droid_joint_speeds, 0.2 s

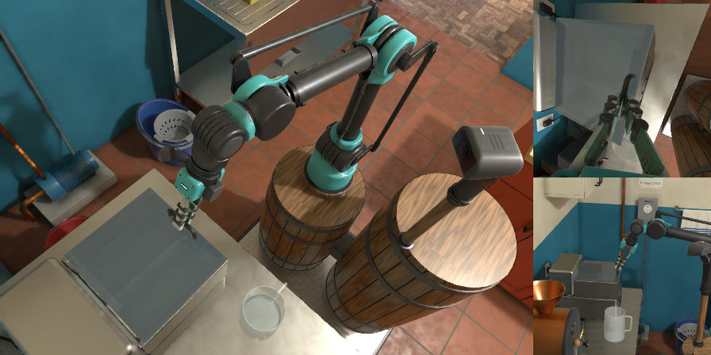R joints -82 3 83 0 68 -98, 297 568 296, 5 38 -92, 0 -93 -38, 9. Camera 4 754 1066, 26 -44 -86, -75 -65 11

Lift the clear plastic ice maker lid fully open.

[0.00, 0.09, -0.27, 0.00, 0.00, 0.01, 1.00]
